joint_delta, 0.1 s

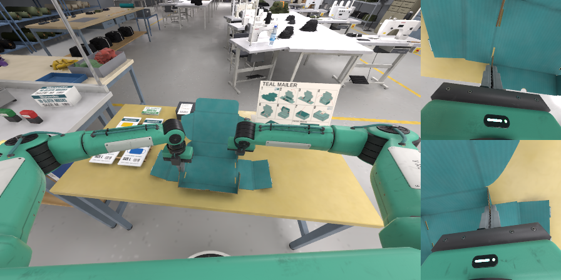R joints 77 39 -96 109 54 -77 84, 597 -157 75, 36 -5 -93, -15 -99 0, 2. L joints 75 34 -91 108 79 -86 66, 507 107 80, -7 0 -100, -15 -99 1, 2. Torso joints 635. Base. Camera 135 -3 647, 69 -3 -72, -4 -100 0

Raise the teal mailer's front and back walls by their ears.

R492507465556373496577498 L504482491455534493475498 B500500500
